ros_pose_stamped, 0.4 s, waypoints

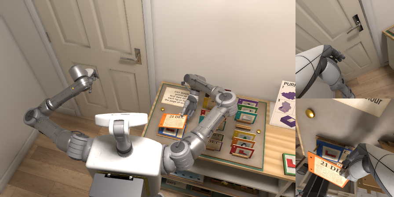R 515 -223 133, -91 41 -8, 0 -19 -98, 0, tips 18 44 134, 24 58 136, 6 58 135, -11 60 131. L 585 336 290, 0 0 -100, -100 0 0, 104, tips 9 10 133, 25 -112 135, 7 -113 135, -11 -113 131. Base. Camera -467 -243 1523, 61 14 -78, 15 -99 -6
right_pose: {position: {x: 0.5147, y: -0.2228, z: 0.1328}, orientation: {x: -0.648, y: -0.343, z: 0.415, w: 0.538}}
right_gripper: {position: 0.0000}
right_thumb: {thumb_x: 0.0175, thumb_y: 0.0443, thumb_z: 0.1339}
right_index: {index_x: 0.0241, index_y: 0.0582, index_z: 0.1362}
right_middle: {middle_x: 0.0059, middle_y: 0.0577, middle_z: 0.1353}
right_ring: {ring_x: -0.0114, ring_y: 0.0596, ring_z: 0.1310}
left_pose: {position: {x: 0.5852, y: 0.3361, z: 0.2901}, orientation: {x: 0.707, y: -0.707, z: -0.001, w: 0.002}}
left_gripper: {position: 0.1037}
left_thumb: {thumb_x: 0.0088, thumb_y: 0.0099, thumb_z: 0.1331}
left_index: {index_x: 0.0249, index_y: -0.1125, index_z: 0.1348}
left_middle: {middle_x: 0.0065, middle_y: -0.1125, middle_z: 0.1353}
left_ring: {ring_x: -0.0114, ring_y: -0.1132, ring_z: 0.1313}
base: {forward: 0.0000, left: 0.0000, turn_left: 0.000}

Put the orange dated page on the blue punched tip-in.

right_pose: {position: {x: 0.5150, y: -0.2176, z: 0.1175}, orientation: {x: -0.661, y: -0.375, z: 0.385, w: 0.524}}
right_thumb: {thumb_x: 0.0215, thumb_y: 0.0649, thumb_z: 0.1250}
right_index: {index_x: 0.0222, index_y: 0.0459, index_z: 0.1314}
right_middle: {middle_x: 0.0062, middle_y: 0.0515, middle_z: 0.1322}
left_pose: {position: {x: 0.5848, y: 0.3360, z: 0.2904}, orientation: {x: 0.708, y: -0.707, z: 0.000, w: 0.001}}
base: {forward: 0.0000, left: -0.0001, turn_left: 0.000}
